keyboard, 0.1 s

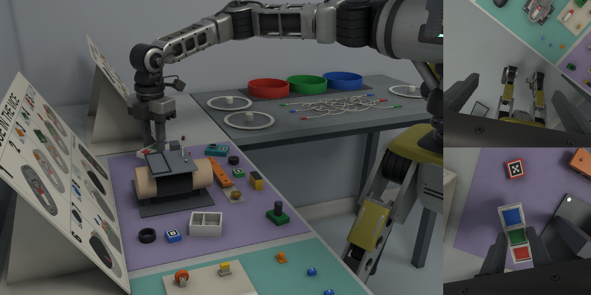R -166 391 901, 0 100 0, 84 0 -55, 31. L 285 63 440, 0 100 0, -67 0 74, 110. Base. Camera 454, 0 41 91, 100 1 0

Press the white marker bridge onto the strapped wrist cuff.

R> d3 r18 s12 q4 x30
